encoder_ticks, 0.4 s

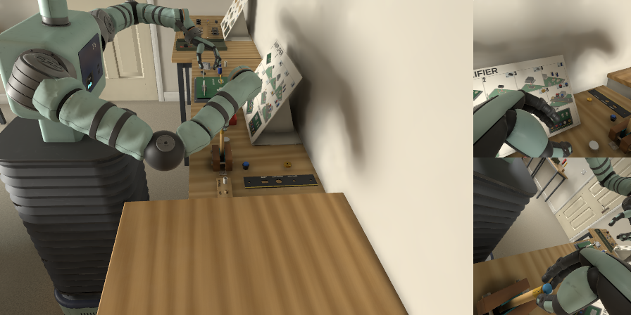R joints 63 31 -39 84 -123 111 83, 467 -46 149, 1 -1 -100, -45 89 -1, 15, tips 12 25 104, 20 53 105, 5 53 105. L joints 21 87 -12 131 93 -49 79, 425 220 242, 0 -64 -77, -100 0 0, 31, tips 13 -17 104, 20 -61 106, 5 -61 105. Torso joints 267. Base. Camera 429 -927 673, 8 80 -59, 100 -7 3
2764,2403,1599,3009,652,3312,2997,15,12,25,104,20,53,105,5,53,105,2292,3032,1913,3542,3106,1486,2951,31,13,-17,104,20,-61,106,5,-61,105,267,0,0,2048

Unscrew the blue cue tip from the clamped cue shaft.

2629,2394,1710,3217,420,3212,3507,16,12,25,104,20,53,105,5,53,105,2294,3033,1912,3541,3108,1484,2951,31,13,-17,104,20,-61,106,5,-62,105,266,0,0,2048
